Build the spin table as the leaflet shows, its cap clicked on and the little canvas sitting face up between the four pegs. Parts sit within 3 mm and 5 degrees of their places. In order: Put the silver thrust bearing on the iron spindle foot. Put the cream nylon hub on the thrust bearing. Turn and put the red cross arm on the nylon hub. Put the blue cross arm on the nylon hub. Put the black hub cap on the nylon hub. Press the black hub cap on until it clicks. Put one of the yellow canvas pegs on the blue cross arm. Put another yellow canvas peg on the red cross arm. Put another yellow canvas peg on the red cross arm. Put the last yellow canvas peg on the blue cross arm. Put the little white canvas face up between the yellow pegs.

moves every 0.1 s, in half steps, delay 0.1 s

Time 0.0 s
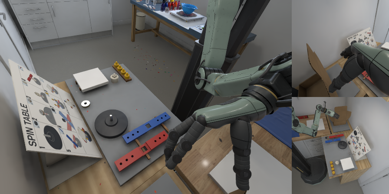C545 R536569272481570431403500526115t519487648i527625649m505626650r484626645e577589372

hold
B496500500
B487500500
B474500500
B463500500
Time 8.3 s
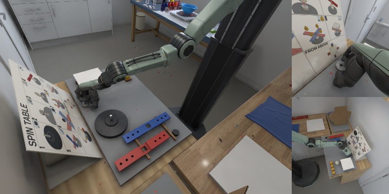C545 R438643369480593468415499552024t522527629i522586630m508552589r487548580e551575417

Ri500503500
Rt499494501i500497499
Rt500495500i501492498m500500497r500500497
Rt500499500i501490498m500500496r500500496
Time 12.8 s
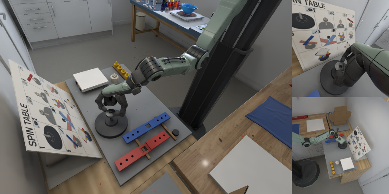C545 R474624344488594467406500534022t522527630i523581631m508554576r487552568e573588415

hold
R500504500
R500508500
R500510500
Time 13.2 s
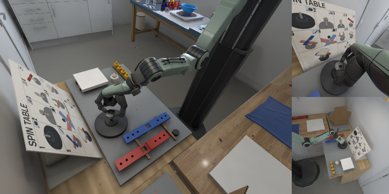C545 R474625344488594467406500534022t522527630i523581631m508554576r487552568e573588414

R500510500
R500510500
R500510500
R500510500
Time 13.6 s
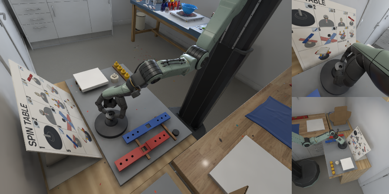C545 R474627344488594467406500534022t522527630i523582631m508554576r487552568e573588415

R500510500
R500510500
R500510500
R500510500
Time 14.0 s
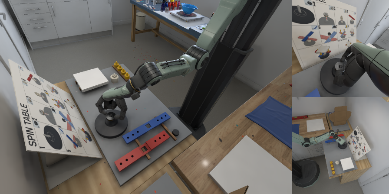C545 R474630344488594467406500534022t522527630i523582631m508554576r487552568e573588415

R500510500
R500512500
R500512500
R500510500
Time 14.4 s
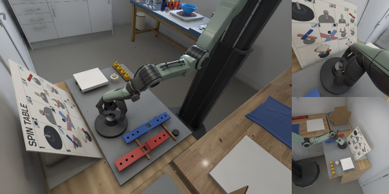C545 R474633344488594467406500534022t522527630i523582631m508554576r487552568e573588415

R500508500
R500510500
R500512500
R500508500
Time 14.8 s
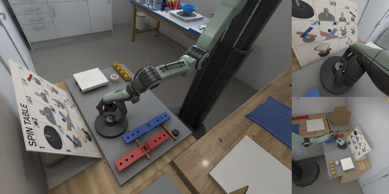C545 R474635344488594467406500534022t522527630i523582631m508554576r487552568e574588415

R500502500
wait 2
R500502500t500503499i501494498
Rt500500499i500499500
Rt500499500i500501500
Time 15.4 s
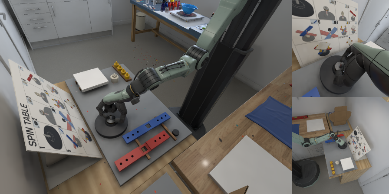C545 R474635344488594467406499534022t522527630i524581631m508554576r487552568e574588415

hold
Rt500498500i500502500
Rt500498500i500502500
Rt499495500i499505500m500500501r500500501
Rt498493505i498509502m500499506r500498505
Rt499496504i498508503m500500507r500497508
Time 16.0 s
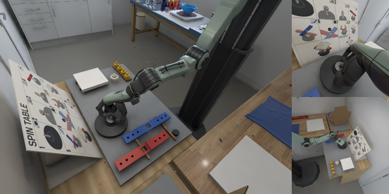C545 R474636344488594467406500534030t521521631i523587632m508554578r487551569e574588415

Rt500499501m500500507r500497508
R501492503m500500506r500499506
R503480508m500499506r500499504
R504470517497498501500m500499505
